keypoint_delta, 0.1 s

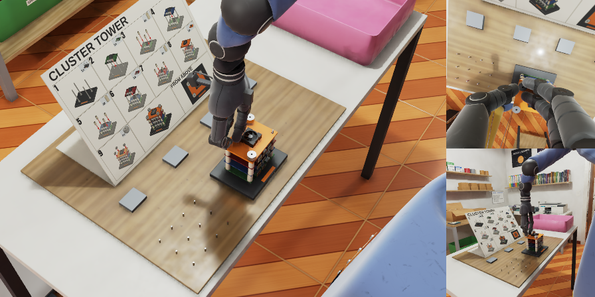R 9 941 780, -1 100 -2, 41 2 91, 4, tips 0 -14 176, 15 13 178, -15 12 178. Camera 1088, 0 78 62, 100 0 0

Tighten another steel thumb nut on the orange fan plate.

R500500501512500497493500501t500500500i500500500m500499500
